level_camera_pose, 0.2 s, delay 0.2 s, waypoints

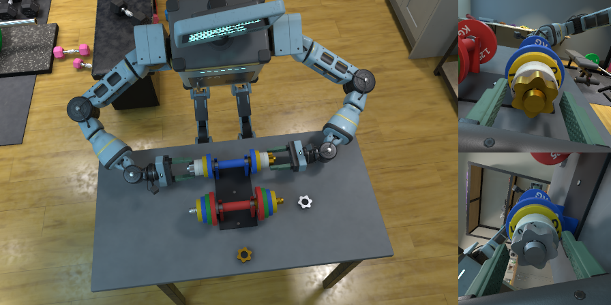R -177 1266 646, 99 0 12, 5 90 -44, 66. L 129 1267 680, -99 2 -12, -11 6 99, 66. Base. Camera 2151, -2 87 49, 100 2 0
R456817411599500512505590456066 L532817420401502488489506599066 B500500500

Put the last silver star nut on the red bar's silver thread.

R444810410599500512505590456066 L535817420401502489489507599066
